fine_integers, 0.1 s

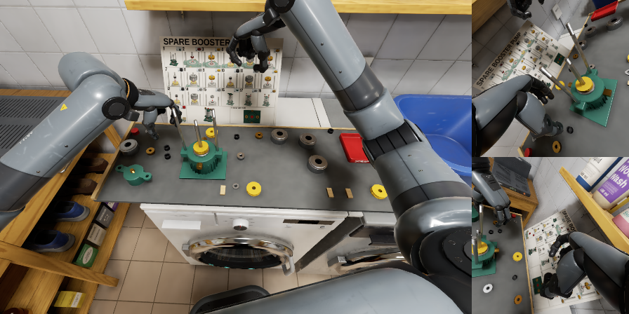R 621 -156 276, -1 0 -100, 81 58 0, 20, tips 17 21 108, 26 71 109, 6 44 74, -13 40 66. L 569 90 156, 2 4 -100, -67 74 1, 52, tips 17 -12 124, 27 -81 125, 6 -81 125, -13 -40 66. Base. Head -12 52. Camera 124 -16 546, 61 -13 -78, -21 -98 0
62114,-15571,27561,-14308,-27911,36,1985,1723,2104,10778,2620,7121,10871,560,4356,7439,-1307,3984,6638,56945,9016,15574,-11168,28965,411,5235,1718,-1212,12373,2664,-8075,12461,560,-8119,12483,-1311,-4028,6647,0,0,0,-2100,8999

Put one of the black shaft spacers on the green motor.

62118,-15537,27562,-14309,-27914,50,1979,1730,2104,10790,2636,7087,10866,560,4372,7407,-1328,3996,6585,57707,10542,12429,-9012,29808,210,5244,1728,-1134,12374,2695,-8050,12460,560,-8141,12478,-1317,-4027,6657,-2,1,-3,-2109,8996
